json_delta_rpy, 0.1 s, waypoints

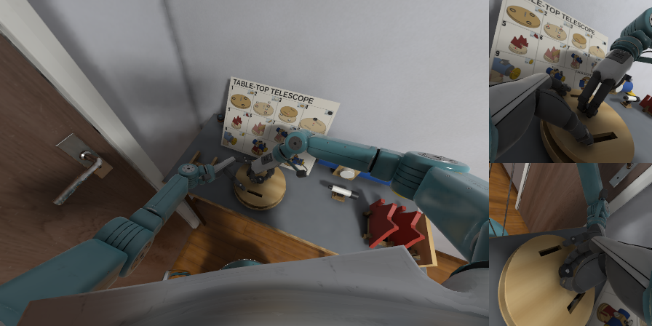R 444 -112 59, 0 -1 -100, 8 100 -1, 24, tips 12 28 124, 24 68 125, 7 67 125. L 466 -65 57, -38 -81 -45, -88 46 -8, 96, tips 17 9 122, 24 -106 124, 6 -107 125. Base. Camera 129 -9 653, 55 -7 -83, -13 -99 0

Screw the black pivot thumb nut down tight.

{"right": {"position": {"x": -0.6, "y": 1.5, "z": -1.0}, "rotation": {"roll": 0.5, "pitch": -0.2, "yaw": -31.1}, "grip": 0.09, "thumb": {"thumb_x": 6.5, "thumb_y": 13.2, "thumb_z": -3.1}, "index": {"index_x": -1.1, "index_y": -5.9, "index_z": -1.5}, "middle": {"middle_x": -1.1, "middle_y": -7.4, "middle_z": -2.1}}, "left": {"position": {"x": -1.1, "y": 1.1, "z": -4.8}, "rotation": {"roll": 0.5, "pitch": 0.3, "yaw": 0.1}, "thumb": {"thumb_x": -1.5, "thumb_y": -1.5, "thumb_z": 0.0}, "index": {"index_x": 0.1, "index_y": -0.1, "index_z": 0.1}, "middle": {"middle_x": -3.1, "middle_y": 1.0, "middle_z": 1.2}}, "base": {"forward": 0.0, "left": -0.5, "turn_left": 0.0}}
